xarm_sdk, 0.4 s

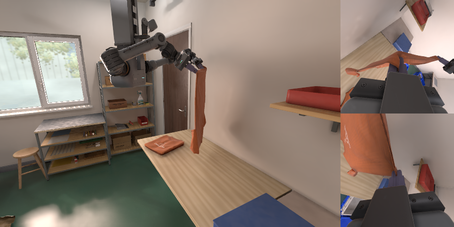R 597 -208 1560, 74 35 -57, 61 0 79, 3. L 592 209 1561, 60 -59 -53, -29 -79 54, 7. Base. Camera 785 -1273 1587, -31 91 -27, 95 31 -2
right.set_servo_cartesian([596.5, -208.3, 1559.6, 125.9, -12.5, 106.5])
right.set_gripper_position(24)
left.set_servo_cartesian([591.8, 208.5, 1560.6, 134.3, -40.5, 13.1])
left.set_gripper_position(62)
base.move(0.0, 0.0, 0.0)

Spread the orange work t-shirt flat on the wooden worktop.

right.set_servo_cartesian([596.5, -208.5, 1559.8, 125.9, -12.4, 106.6])
right.set_gripper_position(0)
left.set_servo_cartesian([591.8, 208.6, 1560.9, 134.2, -40.6, 13.2])
left.set_gripper_position(0)
